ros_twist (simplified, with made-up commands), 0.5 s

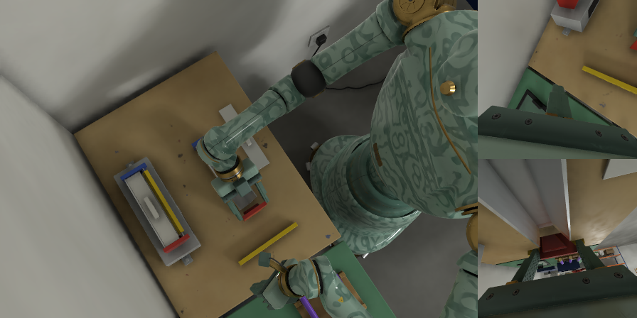R 484 55 911, -26 64 -72, -93 -38 1, 70. L 517 254 967, 57 1 -82, -68 -55 -48, 0. Base. Camera 543 221 2206, -4 -22 -97, -98 21 -1

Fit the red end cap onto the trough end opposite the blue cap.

right_twist: {linear: {x: 0.006, y: -0.020, z: -0.016}, angular: {x: 0.02, y: 0.00, z: 0.02}}
right_gripper: {position: 0.065}
left_twist: {linear: {x: 0.000, y: 0.000, z: 0.000}, angular: {x: 0.00, y: 0.00, z: 0.00}}
left_gripper: {position: 0.000}
cmd_vel: {linear: {x: 0.000, y: 0.000}, angular: {z: 0.000}}
